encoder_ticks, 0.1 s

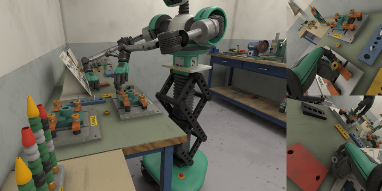R joints 61 50 -74 49 118 -80 -109, 482 -364 -5, 0 1 -100, -12 99 1, 11, tips 16 29 106, 18 64 107, 6 45 62, -10 43 56, -22 42 51. L joints 80 5 -96 88 51 -108 132, 448 -34 100, 1 -1 -100, -64 -77 0, 33, tips 15 -23 124, 23 -71 125, 6 -71 125, -10 -40 66, -21 -39 59. Torso joints 345. Base. Camera 846 840 381, -51 -79 -33, -84 54 -1
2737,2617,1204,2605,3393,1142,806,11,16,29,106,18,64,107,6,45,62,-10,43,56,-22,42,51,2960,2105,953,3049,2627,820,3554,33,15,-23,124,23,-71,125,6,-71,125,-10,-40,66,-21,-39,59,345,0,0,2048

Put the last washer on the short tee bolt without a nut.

2735,2612,1202,2598,3392,1144,803,0,16,33,104,19,58,105,6,45,63,-10,43,56,-22,42,51,2981,2052,934,2958,2723,789,3671,30,15,-25,124,23,-69,125,6,-68,125,-10,-40,66,-21,-39,60,346,0,0,2048
